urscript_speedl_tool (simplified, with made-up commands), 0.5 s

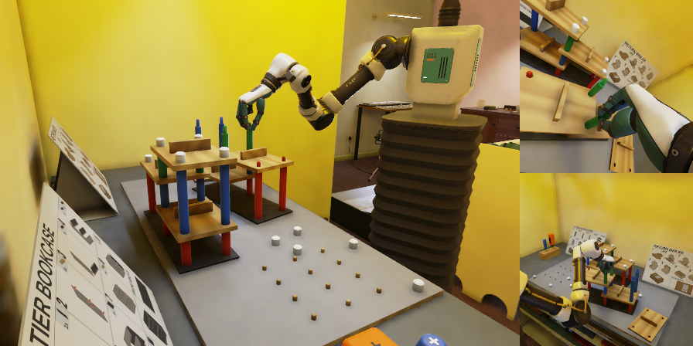R -30 190 1130, -8 100 -1, -94 -8 -32, 1, tips 15 37 124, 23 52 125, 6 54 125, -10 43 56, -22 42 50. Base. Camera 450, 0 30 96, 100 -1 0

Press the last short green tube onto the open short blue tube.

speedl(in_tool([-0.002, 0.003, -0.019, 0.00, 0.00, 0.00]), a=5)
rq_move(255)
set_thumb([0.000, 0.000, 0.000])
set_index([0.000, 0.000, 0.000])
set_middle([0.000, 0.000, 0.000])
set_ring([0.000, 0.000, 0.000])
set_little([0.000, 0.000, 0.000])
set_base([0.000, 0.000, 0.000])
